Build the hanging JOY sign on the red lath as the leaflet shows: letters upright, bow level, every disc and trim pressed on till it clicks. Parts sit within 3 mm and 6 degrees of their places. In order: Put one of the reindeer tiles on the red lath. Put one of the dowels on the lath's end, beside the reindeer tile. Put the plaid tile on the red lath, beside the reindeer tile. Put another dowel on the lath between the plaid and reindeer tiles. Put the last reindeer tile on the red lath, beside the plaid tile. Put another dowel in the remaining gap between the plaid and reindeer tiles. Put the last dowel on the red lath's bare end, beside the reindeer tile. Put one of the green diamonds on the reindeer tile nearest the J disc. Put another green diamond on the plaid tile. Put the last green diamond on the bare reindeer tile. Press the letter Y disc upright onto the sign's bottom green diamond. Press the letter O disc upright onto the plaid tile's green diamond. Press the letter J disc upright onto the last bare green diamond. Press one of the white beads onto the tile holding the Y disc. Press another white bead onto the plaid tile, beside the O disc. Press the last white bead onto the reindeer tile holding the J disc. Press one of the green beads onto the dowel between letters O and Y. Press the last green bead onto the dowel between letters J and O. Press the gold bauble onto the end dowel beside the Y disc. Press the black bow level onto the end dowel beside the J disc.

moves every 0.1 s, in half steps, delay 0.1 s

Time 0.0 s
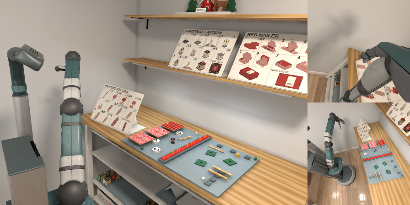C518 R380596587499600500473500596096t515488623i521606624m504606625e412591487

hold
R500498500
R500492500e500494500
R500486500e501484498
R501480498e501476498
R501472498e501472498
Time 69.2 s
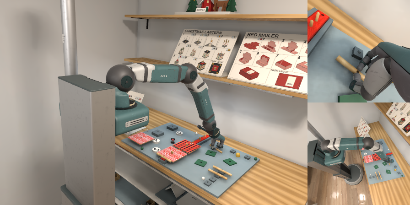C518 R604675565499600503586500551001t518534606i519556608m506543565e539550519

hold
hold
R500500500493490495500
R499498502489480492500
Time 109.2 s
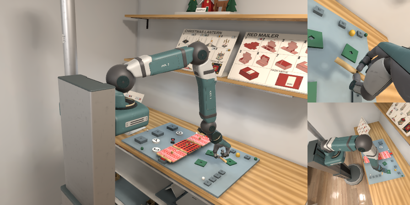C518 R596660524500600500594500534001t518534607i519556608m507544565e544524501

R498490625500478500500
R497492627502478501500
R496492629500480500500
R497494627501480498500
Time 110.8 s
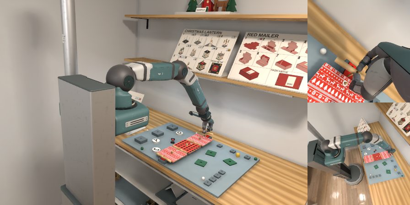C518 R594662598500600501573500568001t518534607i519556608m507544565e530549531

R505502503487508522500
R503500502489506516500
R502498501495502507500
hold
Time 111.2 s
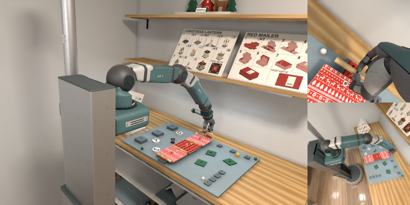C518 R595662598489599494575512565001t518534607i519556608m507544565e530553531

R500500500
hold
R498504499502498497500
R498504499505498493500
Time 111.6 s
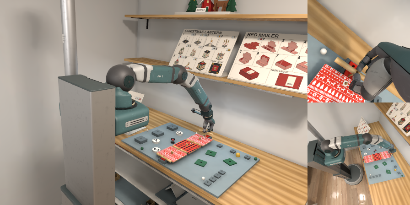C518 R595663598490599494575511565001t518534607i519556608m507544565e530553531

hold
hold
R500504500
R500510500
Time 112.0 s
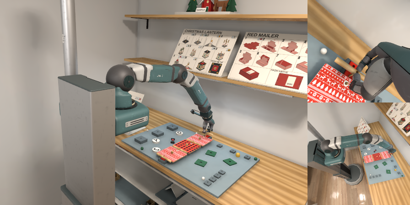C518 R595663598492600496575509566001t518534607i519556608m507544565e530553531

R500512500
R500512500
R500512500
R500514500
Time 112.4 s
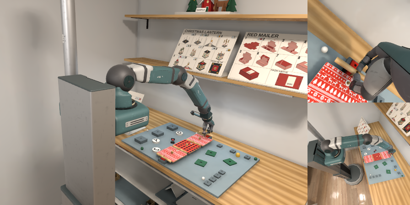C518 R594666598492600496575509566001t518534607i519556608m507544565e530556531

R501514498
R501514498
R500508500501500498500
hold
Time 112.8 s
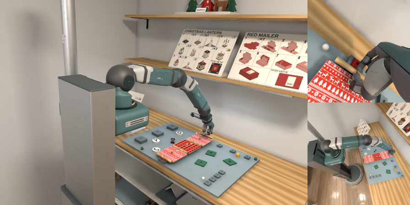C518 R595668598492600496575508566001t518534607i519556608m507544565e530558531

hold
hold
hold
Rt499502498i500496498m500501499
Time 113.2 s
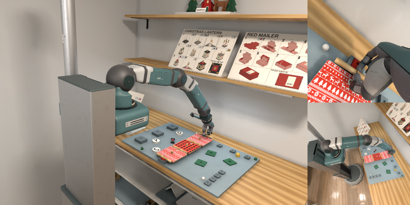C518 R595668598492600496575508566001t518534607i519556608m507544565e530558531

Rt500501500i500499500m500500499
Rt500499500i500501500m500499500
Rt500496501i500503499m500499501
Rt501494501i500505499m500500501
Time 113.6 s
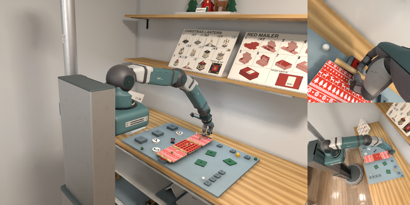C518 R595668598492600496575508566002t517533606i518557608m507543565e529558531

Rt500494502
Rt500495501
hold
Rt501496500
hold
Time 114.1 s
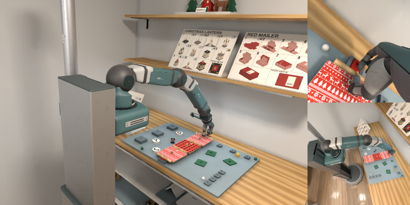C518 R595668598492600496575508566009t518529605i518561608m507544566e529558531

Rt501496501
hold
Rt500496502
R498500499t500489502i499509500m500500502
R500482497t498478506i497521505m500500505
R500462490498498499500t499469513i497519508m500500506
R501454457494490491500t497483509i498514507m500500505
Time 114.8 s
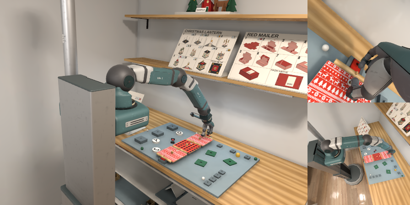C518 R594666598492600496575508566031t517513610i516576612m507544569e530553531

R500464417490480483500t498499502m500500504
R501478391486476478500t499508498
R501488384486474475500
R501498384484474474500
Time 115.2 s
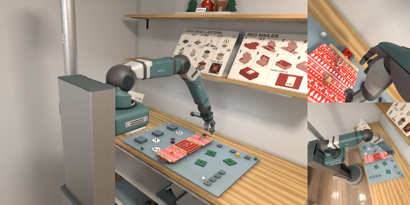C518 R595659580506599489566504575042t515507616i515585617m507543574e533536525

R500504385485476472500t500501500
R500514385485478470500
R500520392485480470500
R500514430489488480500
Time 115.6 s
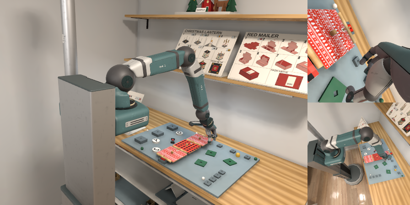C518 R595661557529594482552500585040t515509615i515585617m507544574e537530518

R502506472496496492500
hold
R501500498
R498504499
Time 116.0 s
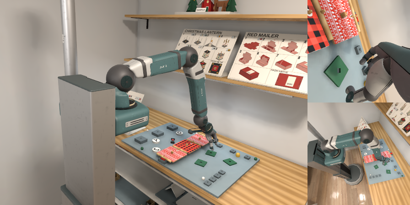C518 R596662551536591480549500587040t515509615i515585617m507544574e538530517

R488522504500498500500
R479542510
R483544510500498500500
R494534505
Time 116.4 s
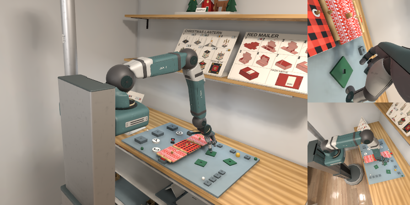C518 R593667552536591481548500588040t515509615i515585617m507544574e538536519

R497528500
R498524499500500500500
R499516502
hold
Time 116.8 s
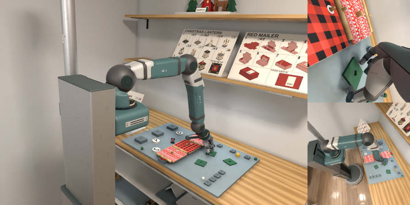C518 R593672552536591481548500588040t515509615i515585617m507544574e538540519

hold
hold
R502510501t501505493i501490491
R503514502
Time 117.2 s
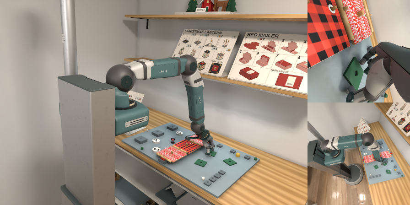C518 R592673552535592481548500588038t514510614i515582615m507544574e539540519

Rt502506493i501496493
R502504501t501500501i500503501
Rt500502503i500500502m500500499
Ri500498501m500500497
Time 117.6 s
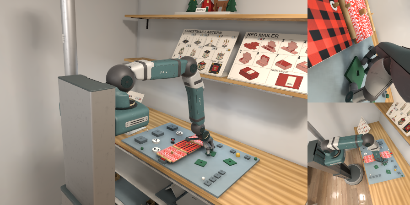C518 R593674553536591481548500588032t516514609i516579610m507544574e539541519

Rt499502500i500496498
R500506500500502503500m500500497
R503508500508514510500m500500497
R503508500513526519500m500500497
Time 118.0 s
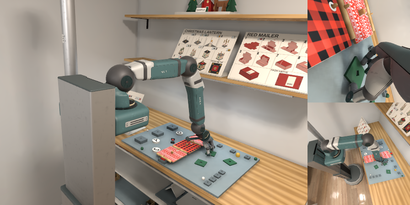C518 R593674553532593481551500586031t514514609i516578608m507544570e539541519

R503508500516532523500t501502500i500498500m500500497
R503506500517534524500t503503500
R502506497520538521500
R502506497521538519500
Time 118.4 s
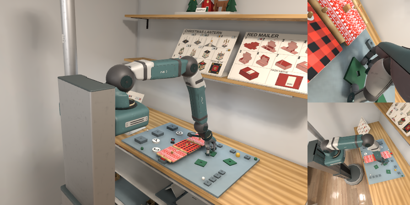C518 R593675553513598488570500571032t512514609i516578608m507544567e540541518

R501506496522538518500
R501506496522538518500
R501506496523540516500
R501506496524540514500
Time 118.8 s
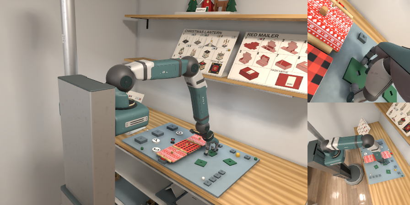C518 R593675553500600501587500550031t513515608i516578608m507544567e540541517

R501506496525538513500
R499508494526538511500
R499508494529538508500
R499508494529538508500t504502501m500501499
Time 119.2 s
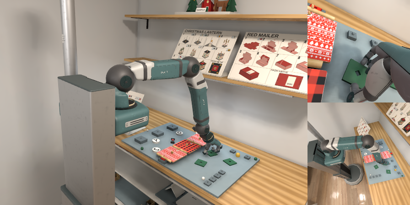C518 R593674553495598521597499525031t513515608i516578608m507544567e541542515

R498508496530536506500
R498506496531534505500
R497506493533534501500
R497506493534532500500
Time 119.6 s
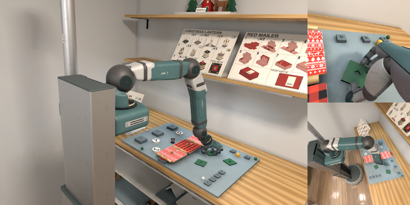C518 R592674553500591542600500501032t516515609i516578608m507545566e542544515

R497504493537532499500
R496504495536528498500
R498504496524518497500
hold
